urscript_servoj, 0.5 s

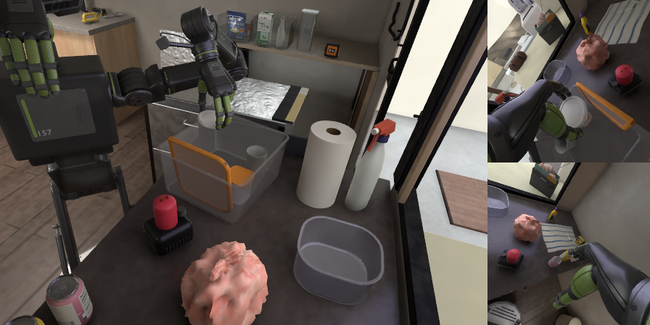R joints 149 10 -89 82 -69 97 -106, 360 36 444, 0 0 -100, 100 0 0, 96, tips 15 -12 123, 21 106 124, 4 106 125, -13 107 122, -28 104 102. L joints 149 81 -102 122 97 -106 50, 329 364 295, -9 -1 -100, -97 -21 9, 72, tips 15 -3 124, 23 -90 126, 6 -90 125, -10 -43 56, -22 -42 51. Torso joints 445. Camera 999 99 676, -71 39 -59, 44 90 7
servoj([2.6010, 0.1745, -1.5551, 1.4344, -1.2033, 1.6996, -1.8533]) # right
rq_move(0) # right
set_thumb([0.015, -0.012, 0.123]) # right
set_index([0.021, 0.106, 0.124]) # right
set_middle([0.004, 0.106, 0.125]) # right
set_ring([-0.013, 0.107, 0.122]) # right
set_little([-0.028, 0.104, 0.102]) # right
servoj([2.6056, 1.4221, -1.7736, 2.1305, 1.6853, -1.8471, 0.8714]) # left
rq_move(64) # left
set_thumb([0.015, -0.003, 0.124]) # left
set_index([0.023, -0.090, 0.126]) # left
set_middle([0.006, -0.090, 0.125]) # left
set_ring([-0.010, -0.043, 0.056]) # left
set_little([-0.022, -0.042, 0.051]) # left
set_torso([0.445])

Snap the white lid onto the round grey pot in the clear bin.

servoj([2.6003, 0.1781, -1.5558, 1.4408, -1.2039, 1.6976, -1.8508]) # right
servoj([2.4855, 1.6293, -1.5128, 2.1042, 1.6710, -2.0173, 0.6339]) # left
rq_move(103) # left
set_thumb([0.014, -0.015, 0.124]) # left
set_index([0.024, -0.087, 0.126]) # left
set_middle([0.006, -0.081, 0.124]) # left
set_little([-0.021, -0.041, 0.052]) # left
set_torso([0.446])
